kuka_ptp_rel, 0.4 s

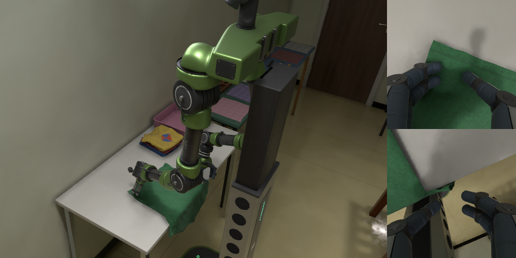R joints 13 -28 95 29 -79 89, 184 -219 34, -28 -14 -95, -24 -95 21, 30, tips 0 -24 145, 12 23 146, -12 23 146. L joints -18 -4 70 48 -42 82, 452 54 22, 28 0 -96, 17 -98 5, 30, tips 0 24 145, 12 -23 146, -12 -23 147. Torso joints 819. Base. Camera -393 1144 1328, 38 -74 -55, -86 -50 8

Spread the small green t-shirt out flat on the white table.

R: GRIP(29.9)
L: GRIP(31.8)
L: SET_middle({middle_x 0.0, middle_y -0.1, middle_z -1.3})
